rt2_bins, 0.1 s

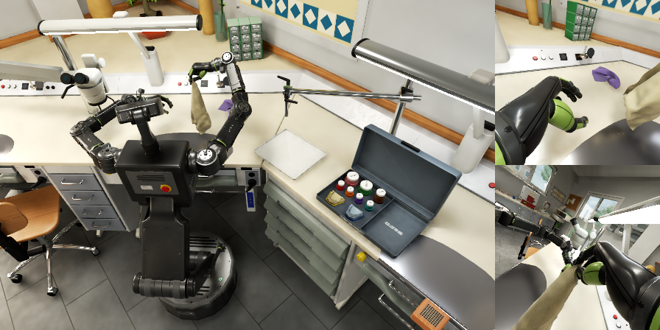R 530 -68 329, -19 57 -80, -3 81 58, 0, tips 13 59 117, 23 51 123, 4 42 118, -10 43 56, -22 42 51. L 566 115 138, -9 -74 -67, -99 16 -5, 41, tips 15 -19 125, 24 -74 125, 6 -75 126, -10 -40 66, -22 -39 59. Base. Camera -938 -536 1235, 69 10 -71, 8 -99 -6

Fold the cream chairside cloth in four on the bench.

0 127 127 129 128 128 134 255 128 128 128 128 128 128 128 128 128 128 128 128 128 128 128 126 125 128 124 130 128 146 128 128 128 128 128 128 128 128 128 128 128 128 128 128 128 128 128 128
